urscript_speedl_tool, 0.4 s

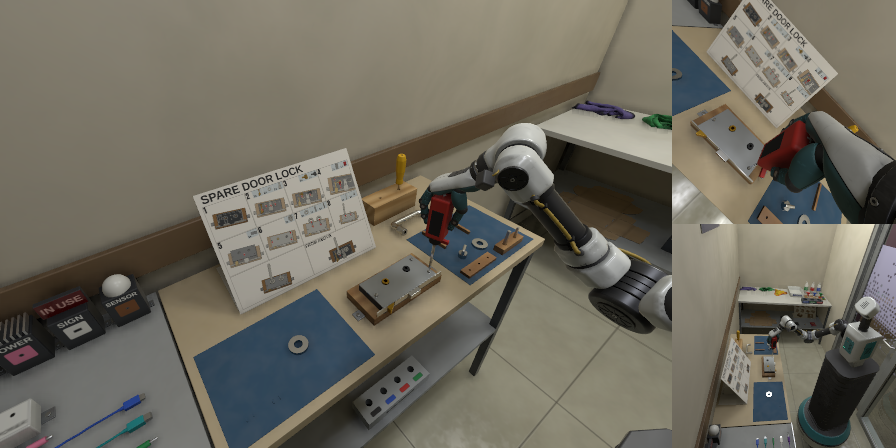R 220 445 581, -3 100 -2, -77 -1 64, 35, tips 14 21 124, 24 71 126, 7 72 126, -10 43 56, -22 42 50. Base. Camera 1452, -2 61 79, 100 3 0

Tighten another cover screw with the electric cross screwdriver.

speedl(in_tool([-0.001, -0.003, 0.029, 0.00, 0.00, 0.00]), a=5)
rq_move(202)
set_thumb([0.000, 0.000, 0.000])
set_index([0.000, 0.000, 0.000])
set_middle([0.000, 0.000, 0.000])
set_ring([0.000, 0.000, 0.000])
set_little([0.000, 0.000, 0.000])
set_base([0.000, 0.000, 0.000])
